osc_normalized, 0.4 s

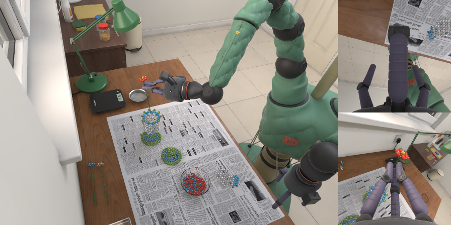R 430 -666 315, 0 -96 -27, -52 -23 82, 7. L 554 -101 165, 0 0 -100, 0 -100 0, 102. Camera 1004 -364 881, -64 -23 -74, -40 92 6

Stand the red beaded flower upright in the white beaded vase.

[-0.008, -0.001, 0.000, -0.005, 0.012, -0.001, 1.00, 0.001, -0.002, -0.001, 0.000, 0.000, 0.000, -1.00]
